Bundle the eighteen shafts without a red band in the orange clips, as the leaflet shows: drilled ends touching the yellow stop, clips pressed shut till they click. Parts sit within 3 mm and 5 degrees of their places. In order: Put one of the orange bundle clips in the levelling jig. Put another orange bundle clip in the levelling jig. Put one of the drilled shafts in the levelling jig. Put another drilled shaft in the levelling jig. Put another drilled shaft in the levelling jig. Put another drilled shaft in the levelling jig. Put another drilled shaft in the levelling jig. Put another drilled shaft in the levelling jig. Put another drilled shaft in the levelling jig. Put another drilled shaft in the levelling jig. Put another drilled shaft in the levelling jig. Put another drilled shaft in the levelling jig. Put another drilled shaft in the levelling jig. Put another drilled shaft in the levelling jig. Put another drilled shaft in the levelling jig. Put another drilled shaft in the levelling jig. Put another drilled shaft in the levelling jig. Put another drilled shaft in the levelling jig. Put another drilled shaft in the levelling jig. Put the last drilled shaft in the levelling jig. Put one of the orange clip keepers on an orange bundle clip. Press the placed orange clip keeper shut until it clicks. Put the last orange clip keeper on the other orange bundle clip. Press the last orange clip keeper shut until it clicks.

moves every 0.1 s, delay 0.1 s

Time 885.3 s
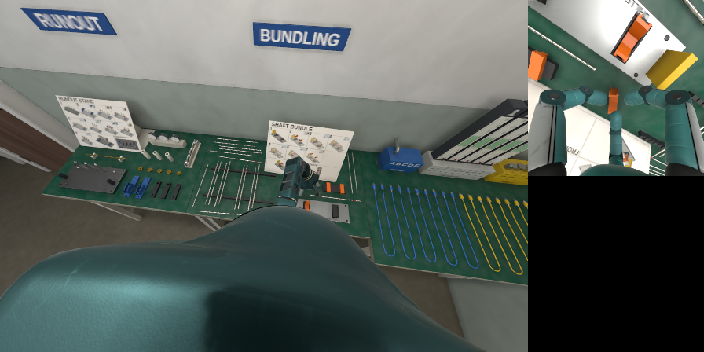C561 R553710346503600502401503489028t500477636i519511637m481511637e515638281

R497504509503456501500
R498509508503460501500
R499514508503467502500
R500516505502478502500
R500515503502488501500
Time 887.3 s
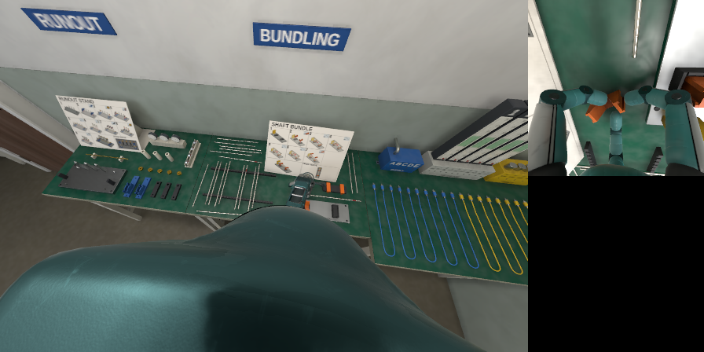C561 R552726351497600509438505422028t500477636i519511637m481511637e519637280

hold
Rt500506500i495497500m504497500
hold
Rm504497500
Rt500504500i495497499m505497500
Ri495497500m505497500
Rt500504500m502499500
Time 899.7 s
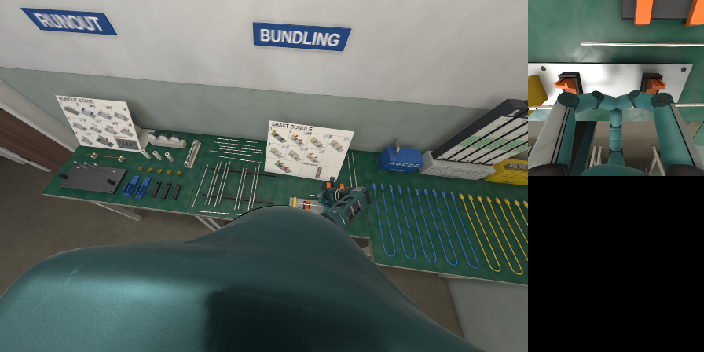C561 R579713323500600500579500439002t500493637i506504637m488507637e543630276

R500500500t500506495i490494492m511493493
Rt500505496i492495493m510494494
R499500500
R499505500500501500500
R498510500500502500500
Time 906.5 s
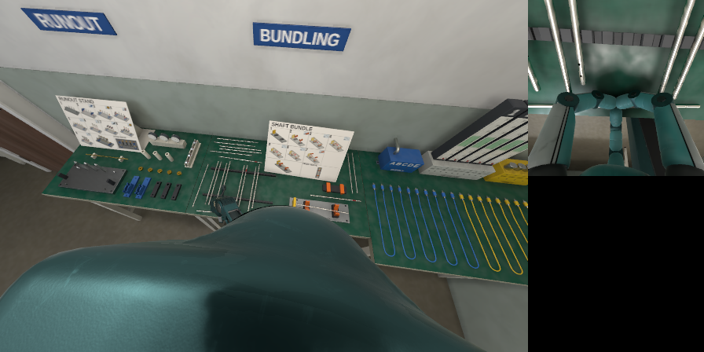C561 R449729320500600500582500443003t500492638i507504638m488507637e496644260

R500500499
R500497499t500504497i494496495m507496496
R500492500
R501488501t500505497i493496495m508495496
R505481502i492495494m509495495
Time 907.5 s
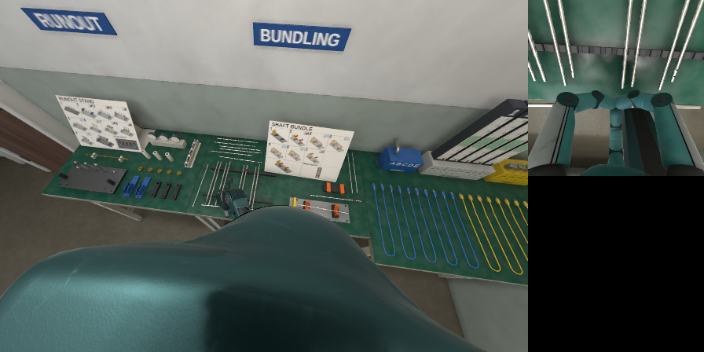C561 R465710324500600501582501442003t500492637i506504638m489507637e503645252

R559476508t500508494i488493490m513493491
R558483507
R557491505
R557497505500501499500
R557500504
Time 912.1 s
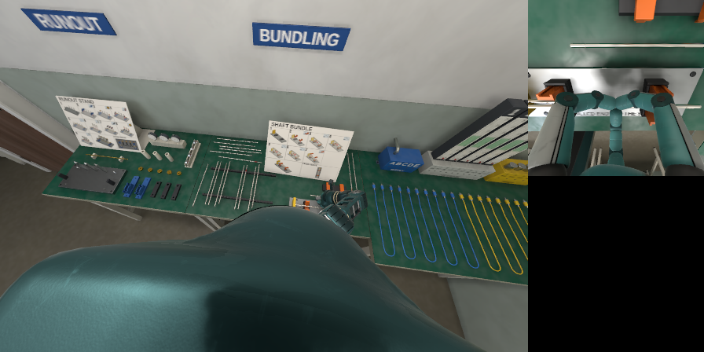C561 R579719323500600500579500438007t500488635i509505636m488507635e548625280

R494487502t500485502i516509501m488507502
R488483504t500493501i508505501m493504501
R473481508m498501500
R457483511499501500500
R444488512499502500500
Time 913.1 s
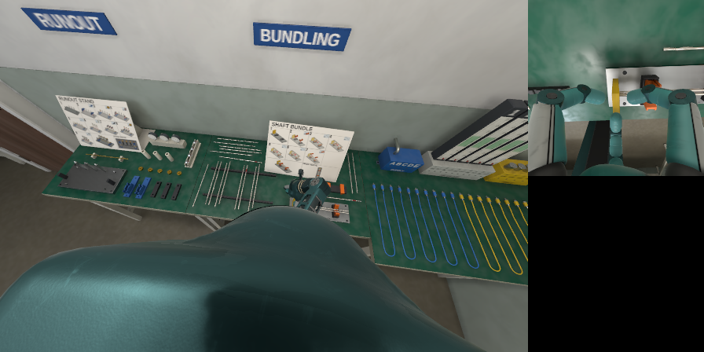C561 R535709333501600500576499435035t500474637i523513637m478513636e515643265

R444500510501501501500
R444501511501502501500
R444500513
R443500514500502500500
R442500514
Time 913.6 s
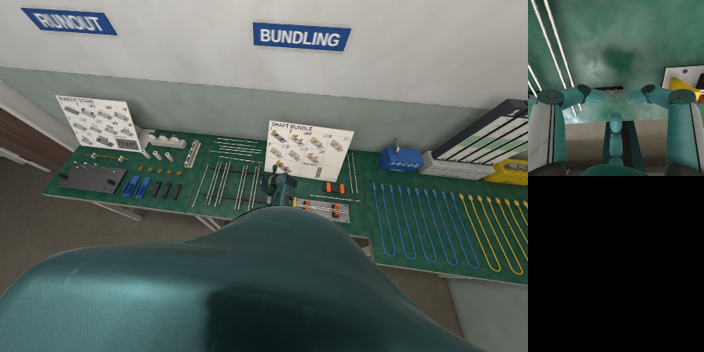C561 R504709339501600499574499433035t500474637i523513637m478513636e507644263

R442500513501502501500
R446501510
R453503507
R468504504
R482504502500501501500
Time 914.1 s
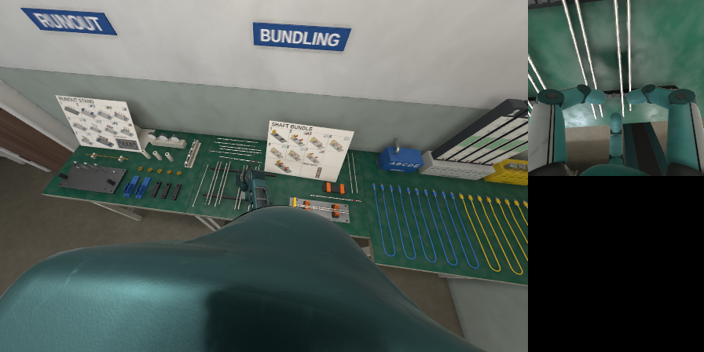C561 R478710344501600500573499431035t500474637i523513637m478513636e501643267

R493504501
R499503501
hold
R500500500
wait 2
R500498500
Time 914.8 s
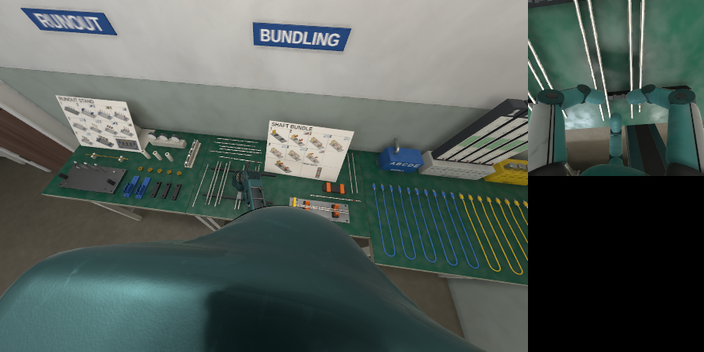C561 R476712344500600500572500431035t500474637i523513637m478513636e501642268

R500494500e500494499
R500490500e500489499
R500491500e500490500
Re500495500
hold
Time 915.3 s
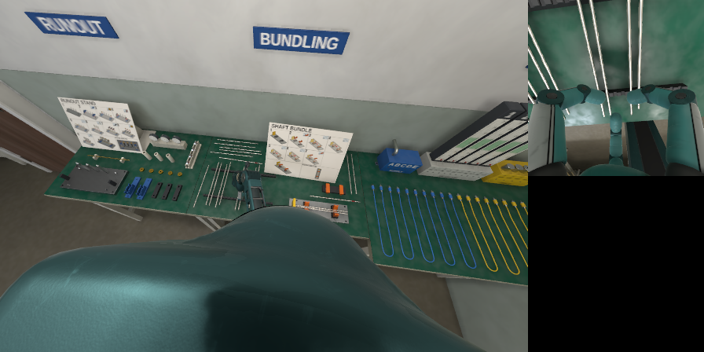C561 R476712344500600500572500431035t500474637i523513637m478513636e500642268

hold
hold
B503500505
B510500516
B518500531
R500501502 B526501544
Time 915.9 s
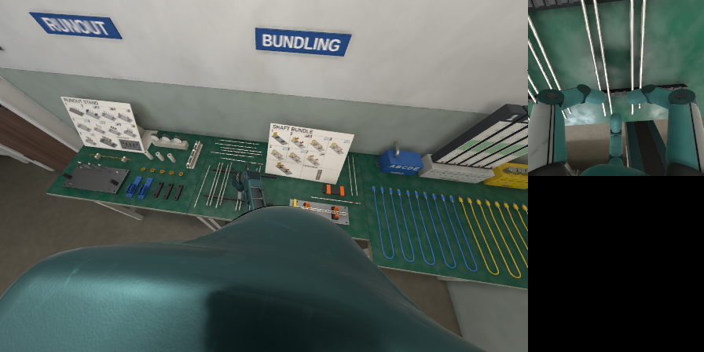C561 R476711345500600500572500431035t500474637i523513637m478513636e500642271

B533502555
R499501502 B539502563
B542503569
B545503574
B545503574
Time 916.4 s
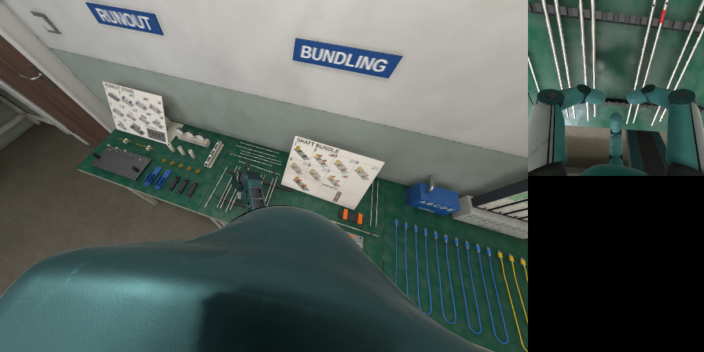C561 R476711344500600500572500431035t500474637i523513637m478513636e500642270

B545503572
B543503570
B539502563
B533502554
B527502544
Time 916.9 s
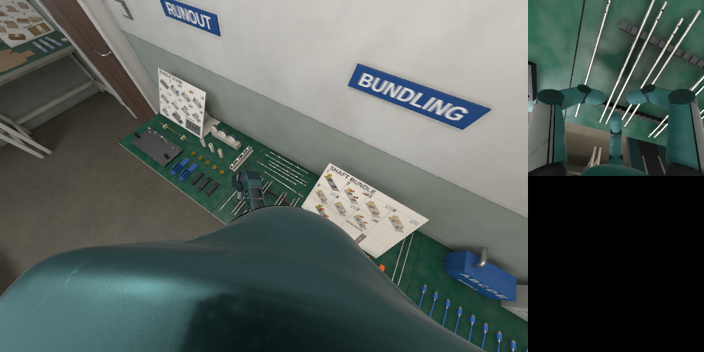C562 R476712344500600500572500431035t500474637i523513637m478513636e500642269

B519501532
R500499498 B511501517
R501499498
hold
R501499499
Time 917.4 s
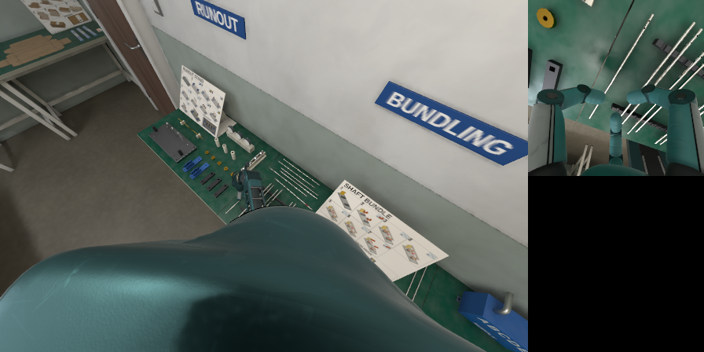C562 R476712344500600500572500431035t500474637i523513637m478513636e501642267

hold
hold
R500506501
R499512500
R498519499
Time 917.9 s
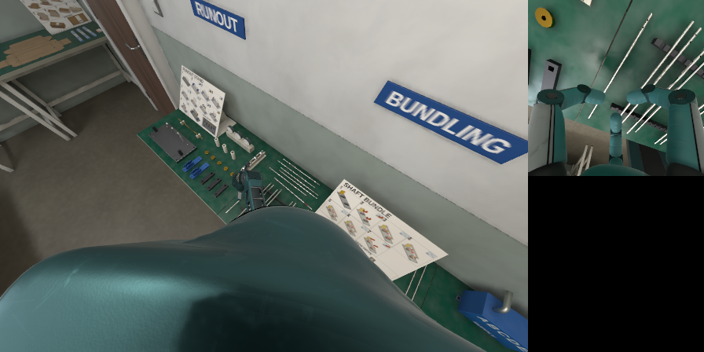C562 R476713344500600500572500431035t500474637i523513637m478513636e500642268

R497524499
R497527500
R498526501
R499521500
R500515500
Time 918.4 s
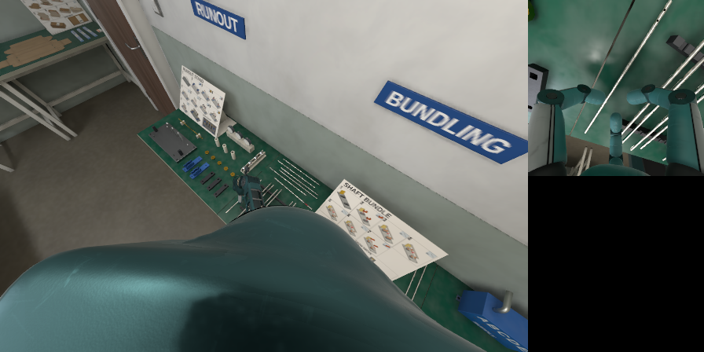C561 R475726344500600500572500431035t500474637i523513637m478513636e499641274

R501507500
hold
hold
hold
R499504499t500504500i497499500m502499500
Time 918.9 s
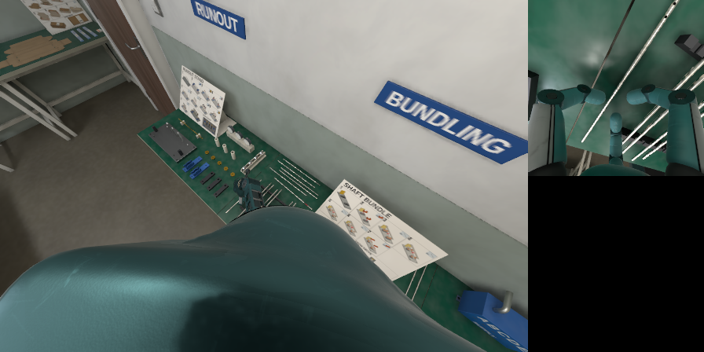C561 R475729344500600500572500431035t500474637i523513637m478513636e499640275

R499508499t500507500i496497500m504498500
R499508500m504498500
R499507501t500504499i496497500m504498500
R500505500t500503500i496497500m504498500
Rt500503500i496497500m504498500
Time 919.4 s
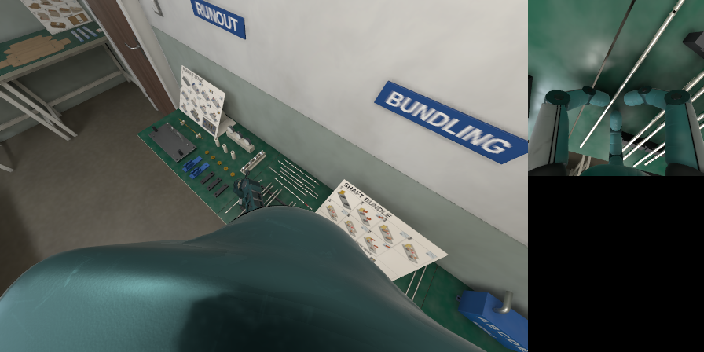C561 R475733344500600500572500431023t500481637i518510637m482510636e498639277

R500500500t500503500i495497500m504498500
Rt500504500i495497500m504498500
Rt500504500i495497500m504498500
Rt500504500i495497500m504498500
Rt500499500i495497500m504497500
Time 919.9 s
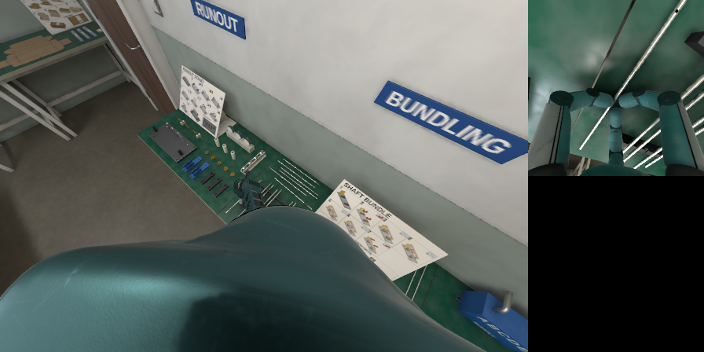C561 R475733344500600500572500431010t500487637i511506637m488507636e498639277

Ri495497500m504497500
Ri495497499m504497500
Rm504497500
Rt500501499i499499499m501499499
R500499500t500505498i495497496m505497496
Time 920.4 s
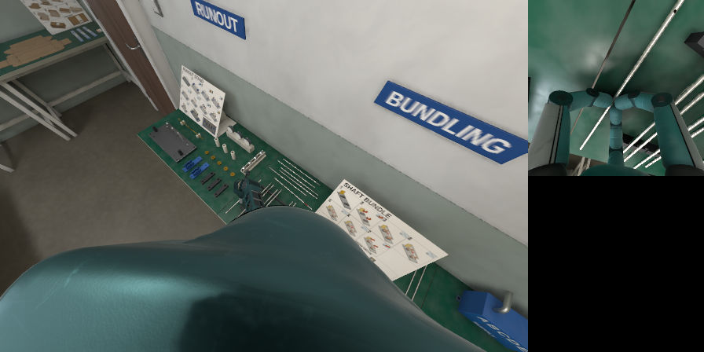C561 R475733344500600500572500431005t500485637i507504637m492504637e498639277

R500497500t500508495i491495492m509495492
R500493500t500507496m508495493
R501488500i490495492m508495493
R507481500500499500500t500507496m509495493
R516475500499497499500t500508495i489494491m509495492
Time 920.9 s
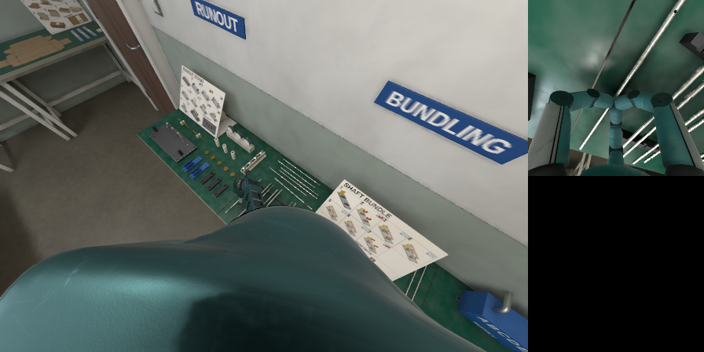C561 R475729344500600500572500431003t500486636i506504637m493504637e500641273

R532471499499493498500
R549468498498489498500
R562469493497485497500
R570472488497483496500
R571478483496482494500
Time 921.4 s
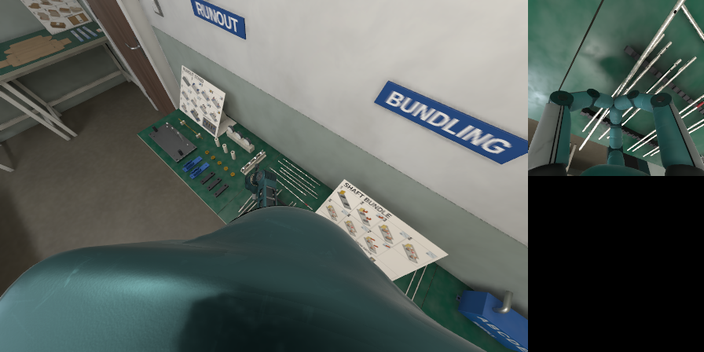C561 R499713342504600498584496446002t500486636i506503637m493504636e507642268

R568484479496482493500
R564491475496481492500
R560497471497481492500
R555501468497482492500
R551502464497483491500
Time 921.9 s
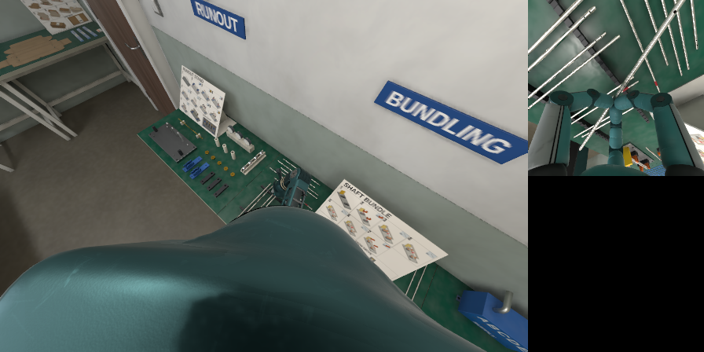C561 R534707328517598497596483477002t500486636i506503637m493504636e513643266

R547501461498482491500
R543501459499482492500
R538501458499483492500
R535502457500483493500
R533502456500484494500
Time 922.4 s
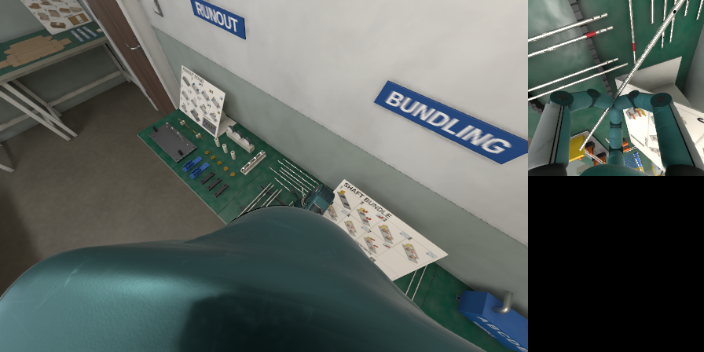C561 R557707307531595503595469509002t500486636i506503637m493504636e512644256

R532501455500484494500
R532501455500484495500
R531501455500485496500
R532501454500486498500
R532501452499486499500
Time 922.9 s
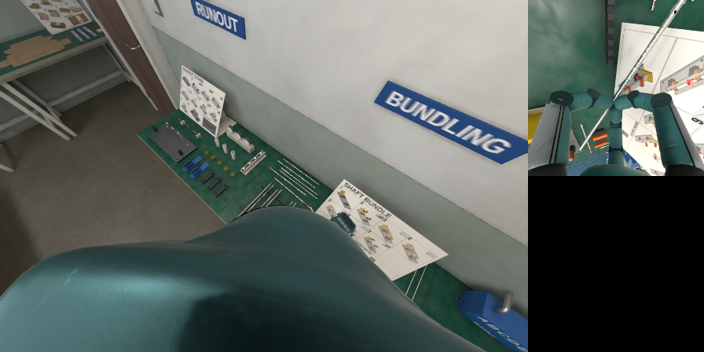C561 R574707283535592515586461534002t500486636i506503637m493504636e511645250

R531500449498486501500
R529500446496487503500
R526500442494488506500
R522499439493488509500
R516500436490488511500
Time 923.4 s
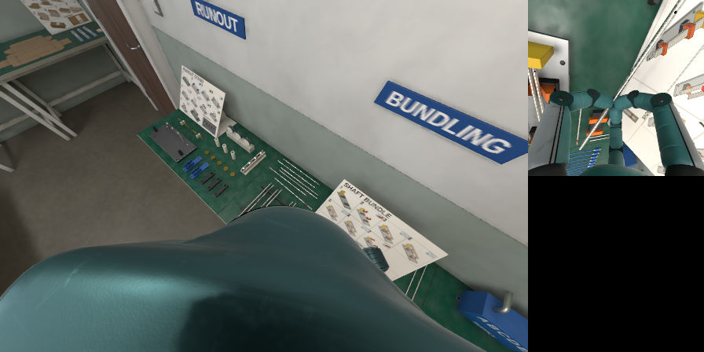C561 R589707253525595518577469555002t500486636i506503637m493504636e525642248

R510503435488488512500
R504508441488490512500
R500513451489491510500
R498516467491494507500
R498516481494496504500
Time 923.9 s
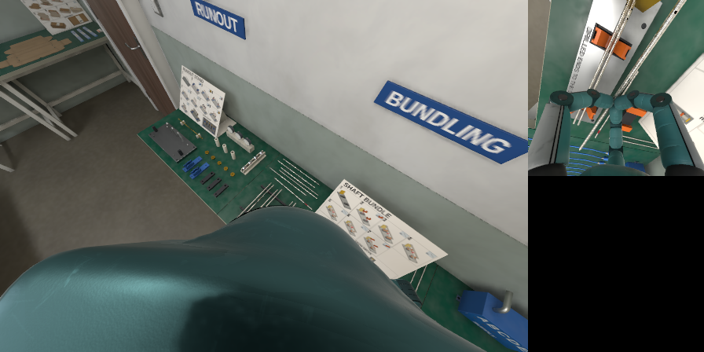C561 R591712223503600504569495572002t500487636i506503637m493504636e539637243

R499513491
R500509498
R500505500
hold
hold
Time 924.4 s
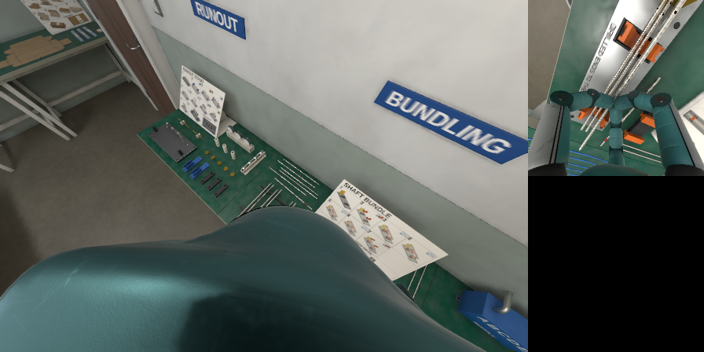C561 R591717219500600500567500574002t500487636i506503637m493504636e541636242

hold
R498500499
R498500497500500501500
R498500497
R498500498
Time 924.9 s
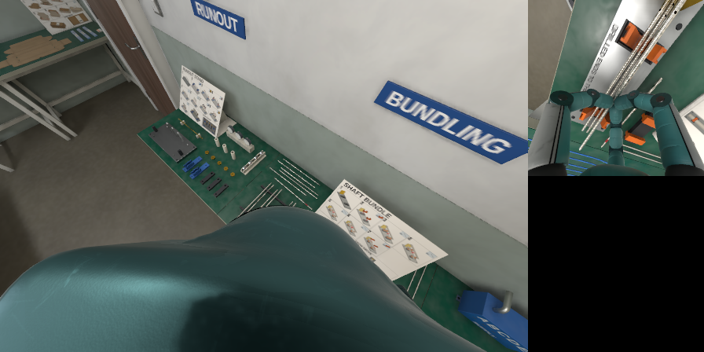C561 R590717219500600500567500574002t500487636i506503637m493504636e541636241

R498504499
R498508501
R498510502
R498511502
R498510502
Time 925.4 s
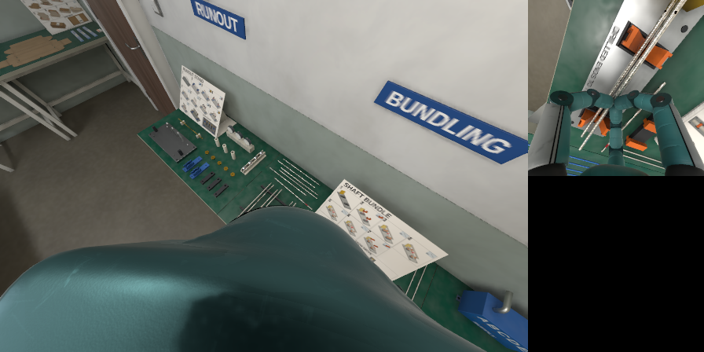C561 R589721219500600500567500574002t500487636i506503637m493504636e542636241

R499508502
R499505502
R498502502
R496501503
R496500503
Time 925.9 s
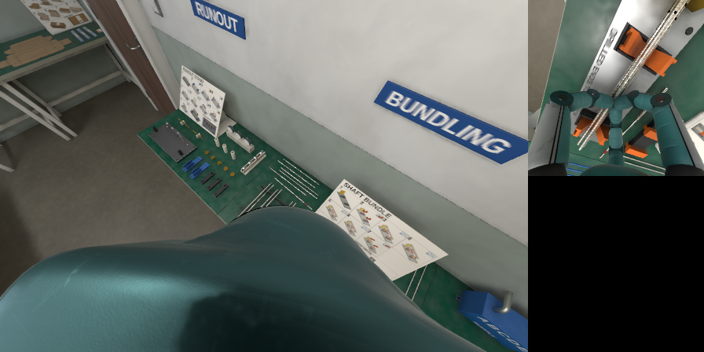C561 R588724220500600500567500574002t500487636i506503637m493504636e542636242

hold
hold
R497500502m509495492
R498499501t500503497i496498494m504498495
R498496501t500495500i507504498m493504499
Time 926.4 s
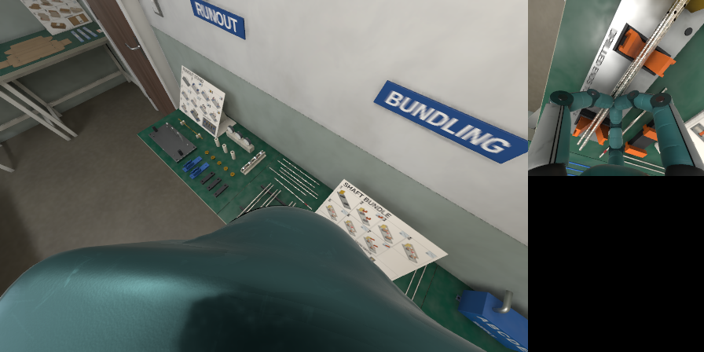C561 R588723220500600500567500574002t500486636i506503637m493504636e541636242

R497491502t500489502i515509499m486508500
R496485508500498500500t500487503i517510500m486508501
R495480516501494499500t500492501i512507502
R489478533503488498500i505503501
R481479550504481497500t500500499
